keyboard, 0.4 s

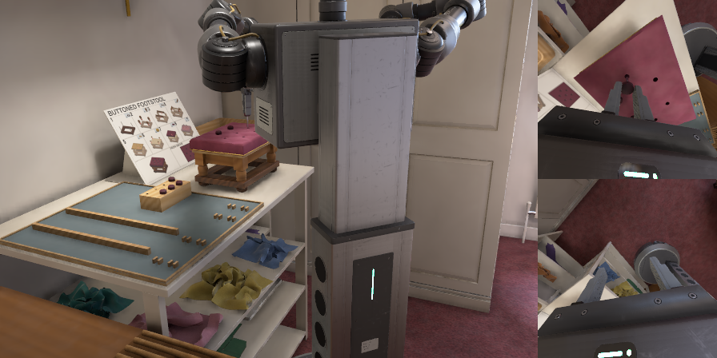R 400 322 1677, 0 100 0, 65 0 -76, 75. L -90 342 1728, 0 100 -1, 31 0 -95, 21. Base. Camera 575, -1 33 94, 100 3 0

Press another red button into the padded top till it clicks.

L> a1 f33 x9
